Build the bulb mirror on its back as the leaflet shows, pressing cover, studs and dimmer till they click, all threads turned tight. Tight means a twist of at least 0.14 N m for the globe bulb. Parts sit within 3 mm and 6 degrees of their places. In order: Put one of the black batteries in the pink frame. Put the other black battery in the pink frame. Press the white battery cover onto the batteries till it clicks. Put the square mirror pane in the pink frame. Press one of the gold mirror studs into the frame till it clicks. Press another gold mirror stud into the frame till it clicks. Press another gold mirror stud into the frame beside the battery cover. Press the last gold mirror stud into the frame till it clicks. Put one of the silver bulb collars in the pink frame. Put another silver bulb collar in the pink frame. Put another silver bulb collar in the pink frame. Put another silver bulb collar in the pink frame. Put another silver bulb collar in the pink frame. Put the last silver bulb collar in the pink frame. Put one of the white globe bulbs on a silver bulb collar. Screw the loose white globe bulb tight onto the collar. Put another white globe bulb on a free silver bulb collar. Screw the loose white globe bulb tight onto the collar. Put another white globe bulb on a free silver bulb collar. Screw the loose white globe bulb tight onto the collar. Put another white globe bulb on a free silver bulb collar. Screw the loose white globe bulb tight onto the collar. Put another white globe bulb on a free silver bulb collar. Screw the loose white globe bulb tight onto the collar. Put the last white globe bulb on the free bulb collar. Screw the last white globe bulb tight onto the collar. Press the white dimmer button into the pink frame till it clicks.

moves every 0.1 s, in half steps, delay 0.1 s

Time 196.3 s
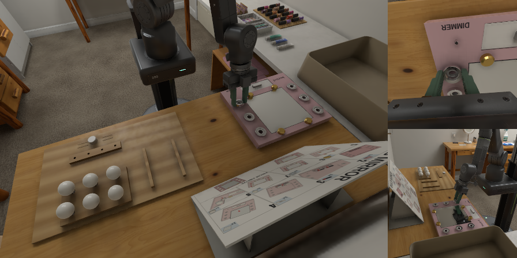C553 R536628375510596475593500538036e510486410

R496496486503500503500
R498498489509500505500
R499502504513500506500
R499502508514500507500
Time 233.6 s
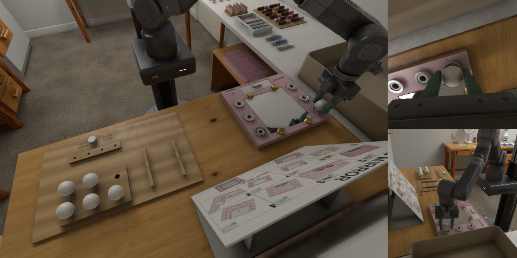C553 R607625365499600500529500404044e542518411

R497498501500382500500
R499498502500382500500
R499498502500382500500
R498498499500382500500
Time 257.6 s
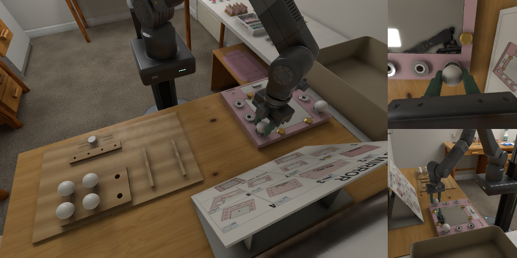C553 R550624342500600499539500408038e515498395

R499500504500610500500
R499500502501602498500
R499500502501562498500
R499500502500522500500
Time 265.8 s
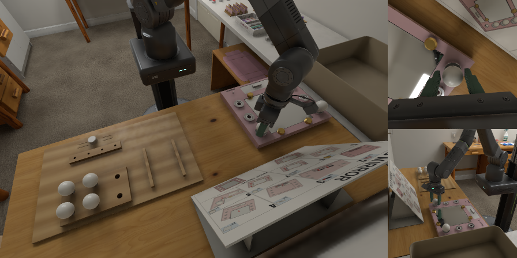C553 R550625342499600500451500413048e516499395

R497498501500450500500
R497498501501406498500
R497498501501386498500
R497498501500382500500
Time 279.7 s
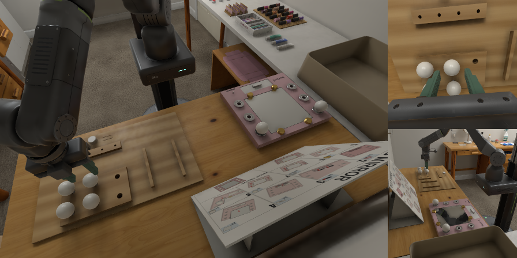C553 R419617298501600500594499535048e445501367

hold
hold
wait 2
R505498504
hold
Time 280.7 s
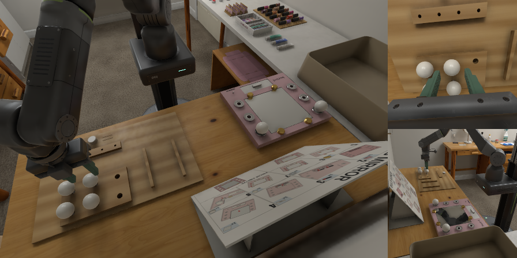C553 R420617298500600500594500535048e445501367

R499530502
R500534500
R500530500
R501524503
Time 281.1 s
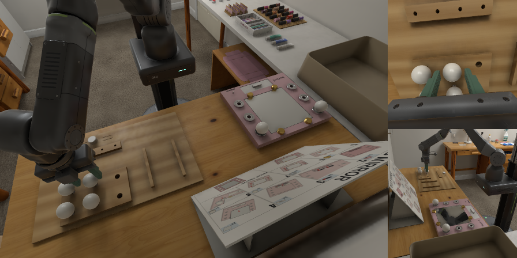C553 R419624298501600500594500535048e444504365

R501514503
R501506503
hold
hold
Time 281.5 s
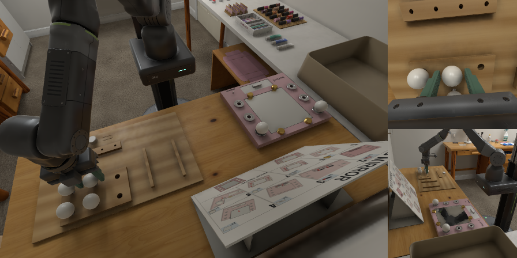C553 R419627298500600500594500535048e444506363

R501498503500500500494
hold
hold
R499498502500500500494
hold
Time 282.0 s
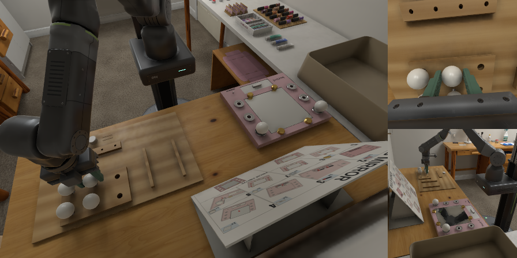C553 R419627298501600500594500535042e444507363

R501498503500500500494
hold
hold
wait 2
R501480503
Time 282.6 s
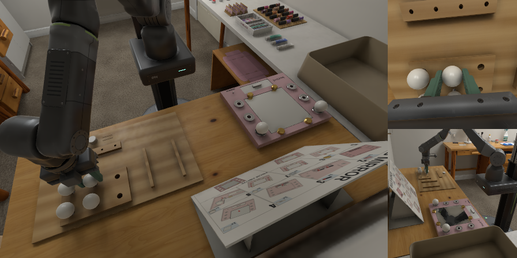C553 R419627298501600500594499535038e444507363

R501460503
R507438505499496502500
R518428510499490502500
R554446527500468500500
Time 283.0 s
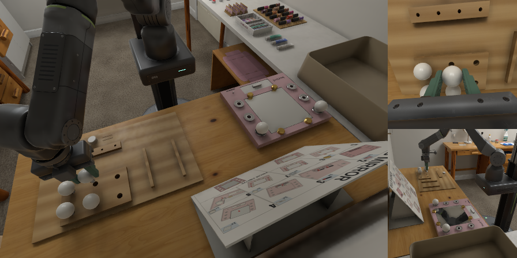C553 R420617298500600500593500538038e445502366

R592472545500446500500
R611484553500434500500
R612488556500432500500
R610492555501432498500
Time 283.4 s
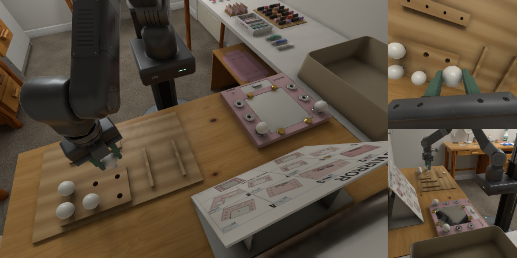C553 R440611308500600500570501572038e455492375

R610494555501432498500
R610496555500432500500
R611498553500430500500
R611498553501430498500
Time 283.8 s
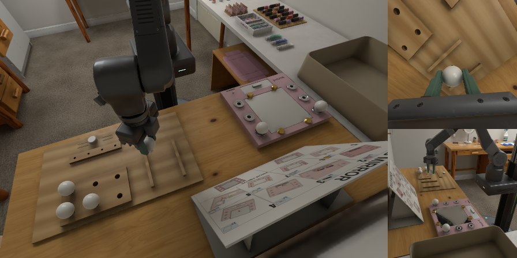C553 R465610319500600500524500597038e467486383

R610498555501432498500
R608498554500432500500
R609498553500430500500
R609500553501430498500
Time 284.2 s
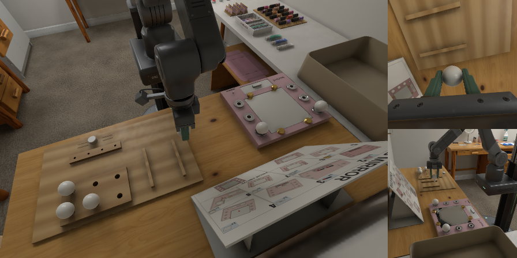C553 R489610331500600500471500596038e479483391

R608500554501432498500
R608498554500432500500
R609498553500432500500
R609498553501432498500
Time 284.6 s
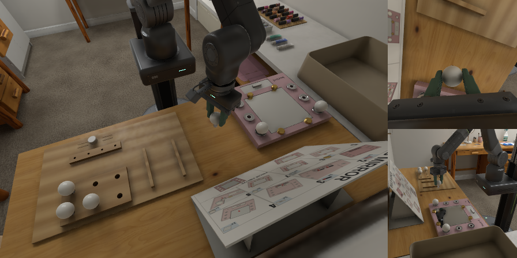C553 R514610342499600500426500567038e491482398

R606498554501430498500
R606498554501430498500
R609500553500432500500
R609500553500432500500
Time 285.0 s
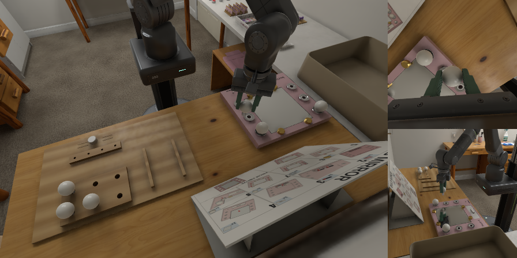C553 R538610354500600500402500520038e502483406

R607498552501432498500
R607498552501432498500
R607498552501430498500
R606498554501430498500
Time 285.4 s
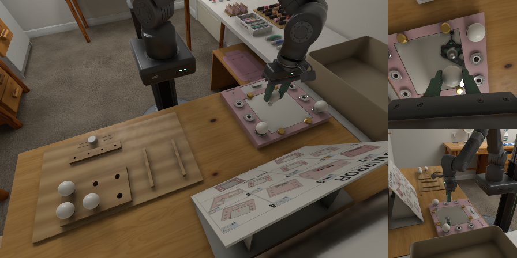C553 R563611365499600500406499467038e514488412

R606498554500432500500
R605500551500434500500
R599504549501440498500
R583514541501456498500
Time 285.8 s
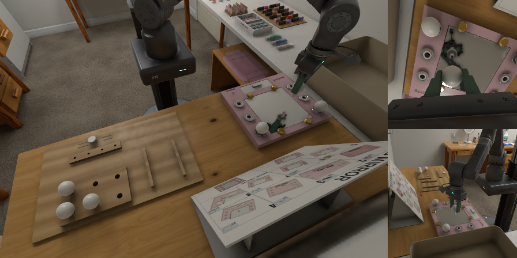C553 R587611376499600500434499424038e526495418

R565524533501474498500
R543524521
R525518513500498500500
R509508505
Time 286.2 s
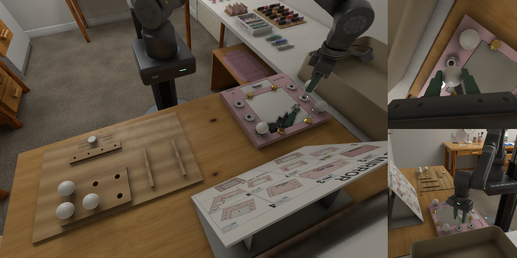C553 R600616382500600500448500414038e535503421

hold
R497498501501500498500
hold
hold
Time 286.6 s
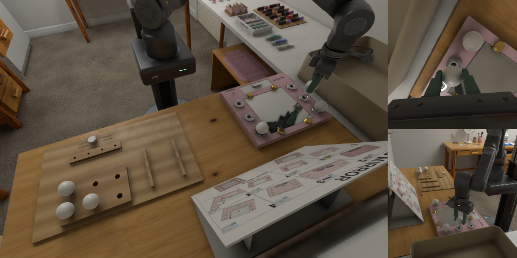C553 R601617383500600500449500414038e536504422

hold
hold
R494498500
hold
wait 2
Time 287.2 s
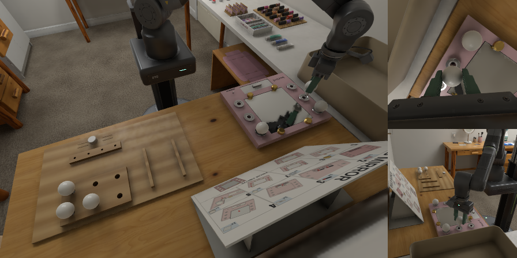C553 R601617382500600500449500414038e536504422

R496510499
R496522499
R496524499
R497516501
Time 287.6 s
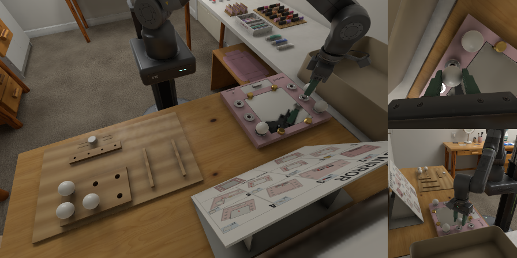C553 R601620382500600500449500414038e537505421

R497512501
R497512501500508500500
R497508501500546500500
R497500501500588500500
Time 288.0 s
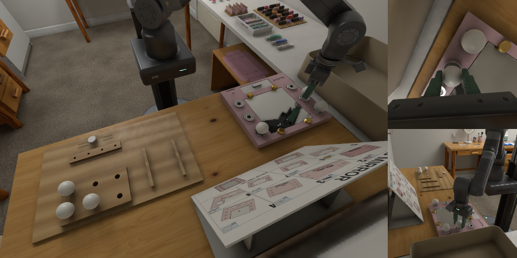C553 R601623382500600500442500418038e538507420

R497500501500606500500
R497500501500608500500
R497500501500610500500
R497500501500610500500
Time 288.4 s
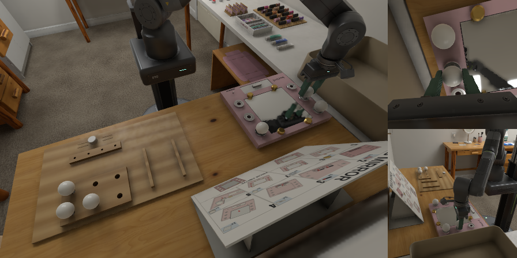C553 R601624382500600500401500484038e538507420

R497500501500610500500
R497500501500610500500
R497500501500608500500
R497500501500608500500
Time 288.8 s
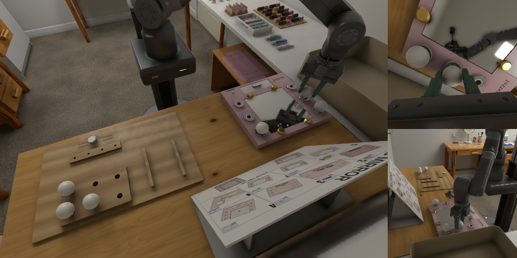C553 R601624382500600500422500563038e538508420

R497500501500610500500
R497500501500610500500
R497500501500610500500
R497500501500610500500
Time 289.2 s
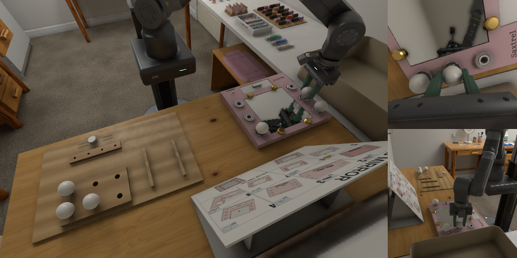C553 R601624382500600500494500600038e538508420

R497500501500610500500
R497500501500608500500
R497500501500608500500
R497500501500610500500
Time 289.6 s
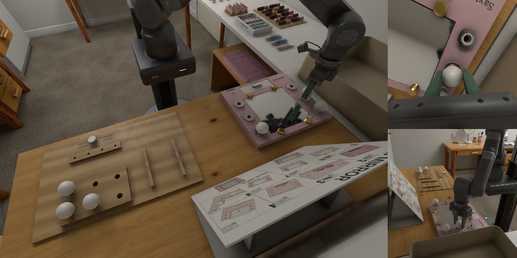C553 R601624382500600500570500572038e539508421

R497500501500610500500
R497500501500610500500
R497500501500610500500
R497500501500610500500
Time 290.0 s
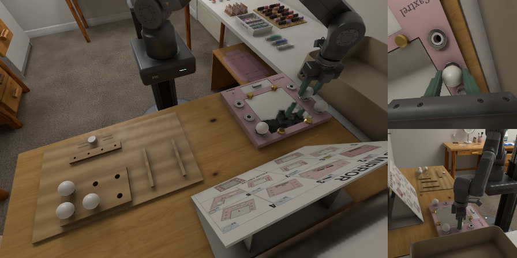C553 R601624382500600500600500496038e539508420

R497500501500610500500
R497500501500608500500
R497500501500608500500
R497500501500610500500
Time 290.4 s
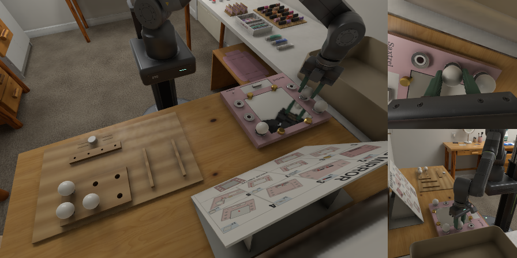C553 R601624382500600500564500423038e539508420

R497500501500610500500
R497500501500602500500
R497500501500564500500
hold
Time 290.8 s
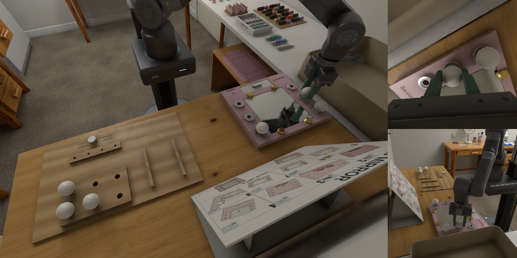C553 R601624382500600500493500400038e539508420

hold
hold
R497500501500500500510
R497500501500500500506
hold
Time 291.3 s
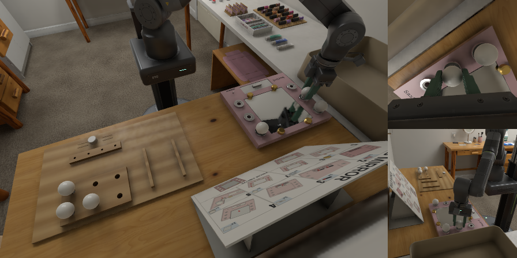C553 R601624382500600500488500401039e539508420

hold
hold
hold
R497496501500472500500
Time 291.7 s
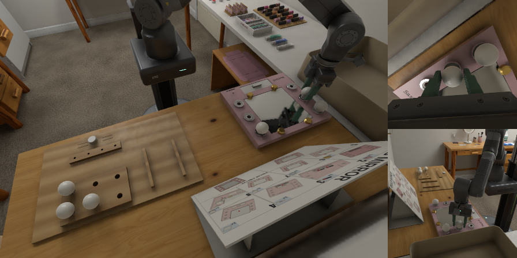C553 R600624382499600500488500401044e539508420

R497496501500424500500
R499498502500394500500
R499498502501384498500
R498498499501382498500
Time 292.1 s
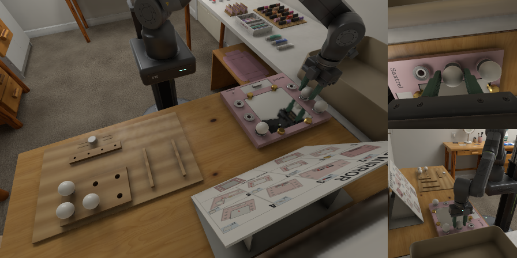C553 R601624382499600500546500411044e539508421

R496498499500382500500
R497498501500382500500
R499498502500382500500
R497498501500382500500
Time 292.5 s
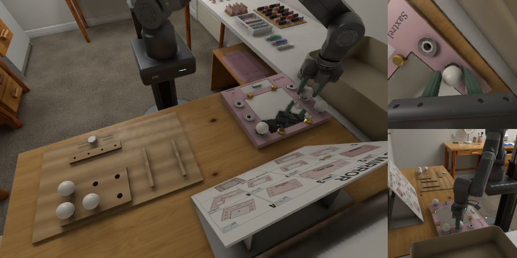C553 R601624382500600500598500482044e539508420

R497498501500382500500
R497498501500382500500
R497498501500382500500
R497498501500384500500
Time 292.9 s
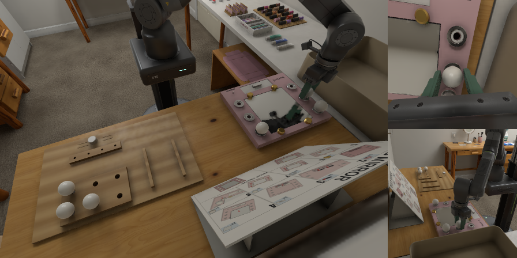C553 R600624382500600500575500566044e539508421

R498498499500384500500
R498498499500382500500
R497498501500382500500
R497498501500382500500
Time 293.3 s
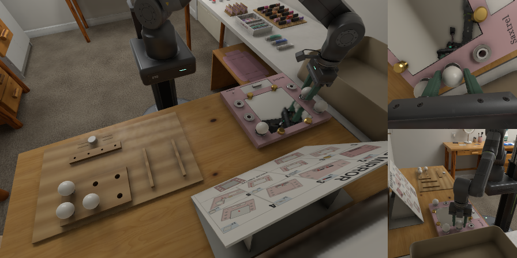C553 R601624382500600500496500600044e539508420

R497498501500382500500
R497498501500382500500
R497498501500382500500
R497498501501382498500
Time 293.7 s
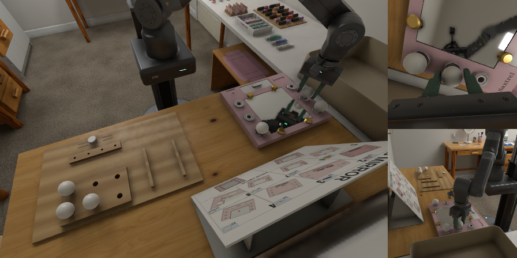C553 R600624382500600500419500559044e539508420

R497498501501382498500
R498496499500382500500
R500498500500382500500
R499498502500384500500
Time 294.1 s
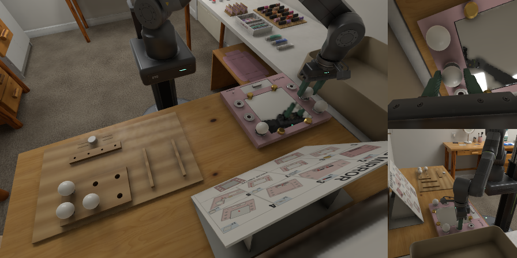C553 R601624382500600500404500473044e539508420

R497498501500384500500
R497498501500408500494
R497498501501456498500
hold
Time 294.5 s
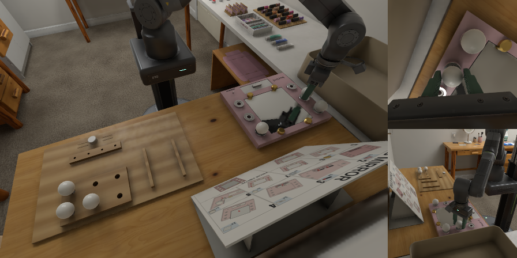C553 R601624382499600500447500415044e539508420

hold
hold
R497498501498500499494
hold
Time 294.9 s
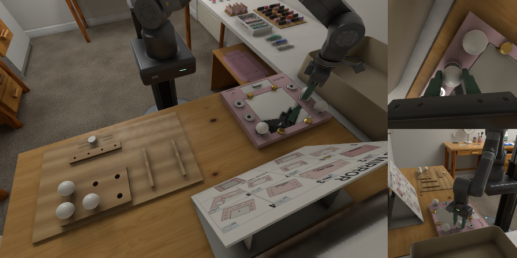C553 R601624382500600501448500415038e539508420

R497498501500500500494
R497498501499528502500
R497498501499576502500
R497498501500606500500
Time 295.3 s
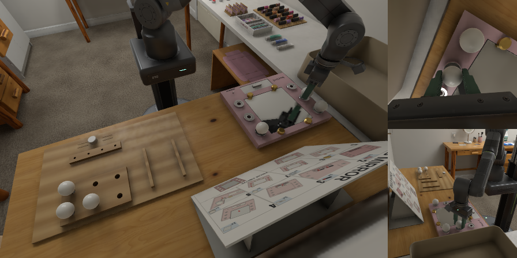C553 R601624382500600500435500424038e539508420

R497498501500616500500
R497498501499618502500
R497498501499618502500
R497498501500618500500
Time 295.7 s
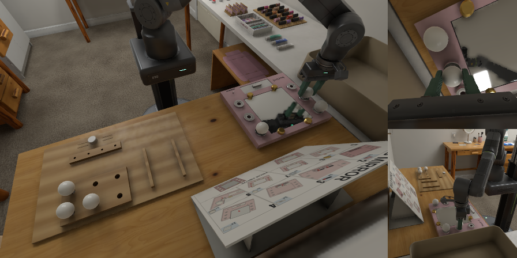C553 R601624382500600500400500502038e539508420

R497498501500618500500
R497498501500618500500
R497498501500618500500
R497498501502618501500
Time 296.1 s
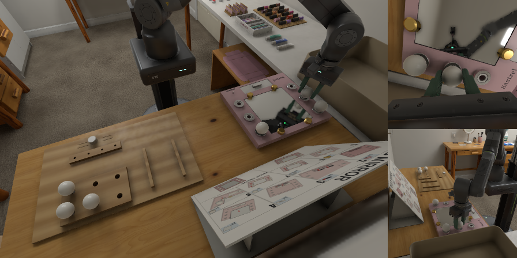C553 R601624382500600500440500580038e539508421

R497498501502618501500
R497498501500618500500
R497498501500618500500
R497498501500618500500
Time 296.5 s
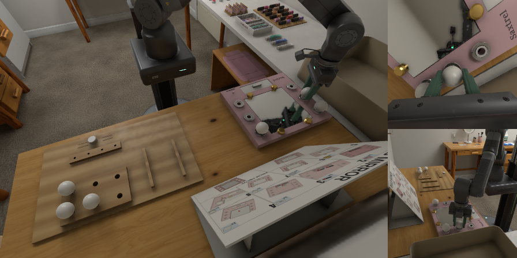C553 R601625382500600500525500597038e539508421

R497498501500618500500
R497498501501618498500
R497498501501618498500
R497498501500618500500
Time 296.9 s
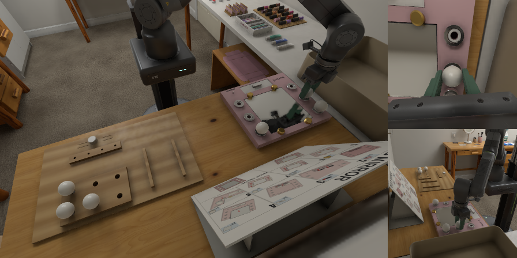C553 R601625382500600500591500541038e539508421

R497498501501618498500
R497498501501618498500
R497498501500618500500
R497498501500618500500
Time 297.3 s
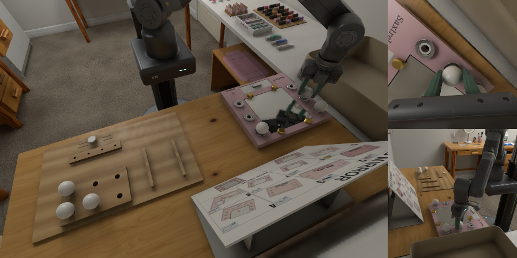C553 R601625382500600500589500454038e539508420

R497498501501616498500
R497498501498616499500
R497498501500618500500
R497498501500592500500
